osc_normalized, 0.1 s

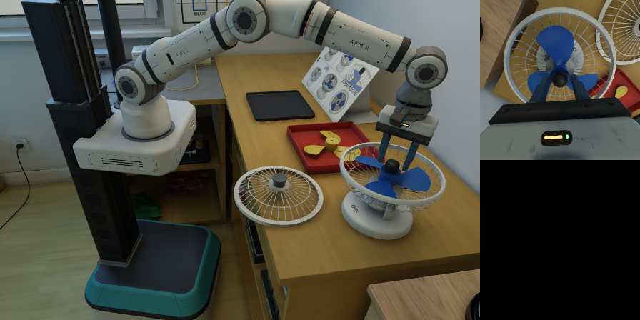R 741 -201 176, 0 -1 -100, -88 48 0, 46. Base. Camera 464 -886 630, -10 81 -58, 99 13 2

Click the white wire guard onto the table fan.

[-0.028, 0.003, 0.114, -0.021, -0.008, 0.112, -0.05, 0.000, 0.000, 0.000]
